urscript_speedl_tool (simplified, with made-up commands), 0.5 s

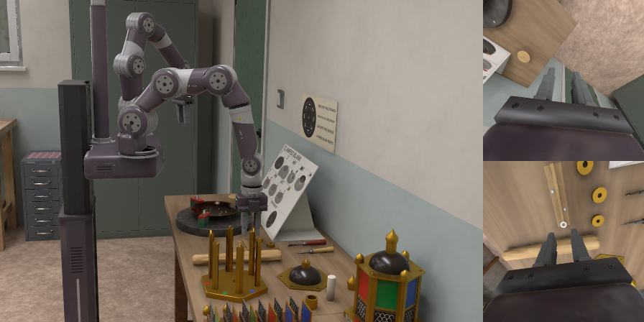R 45 571 1547, 0 100 0, 98 0 22, 30. L -239 311 2190, 7 100 7, -66 -1 75, 34. Base. Camera 1470, 1 22 98, 100 -3 0

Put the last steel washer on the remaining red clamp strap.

right: speedl(in_tool([0.002, -0.001, 0.106, 0.00, 0.00, 0.00]), a=5)
right: rq_move(174)
left: speedl(in_tool([0.000, -0.001, 0.000, 0.00, 0.00, 0.00]), a=5)
left: rq_move(164)
set_base([0.000, 0.000, 0.000])
